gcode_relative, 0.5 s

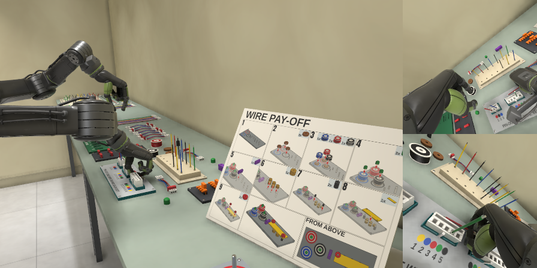R 526 58 8, 1 0 -100, 100 2 1, 0, tips 18 38 106, 20 52 108, 7 45 65, -10 41 58, -22 41 53. L 501 202 232, 0 -1 -100, -100 -1 0, 7, tips 15 -31 124, 15 -64 126, 7 -44 74, -10 -40 66, -22 -39 60. Base. Camera 266 -1018 424, 40 88 -24, 90 -42 -5

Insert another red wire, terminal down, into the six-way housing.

T1 G91 G1 X0.1 Y-0.6 Z23.1
T2 G91 G1 X0.0 Y0.0 Z0.0 A0.0 B0.0 C0.0 S7.6
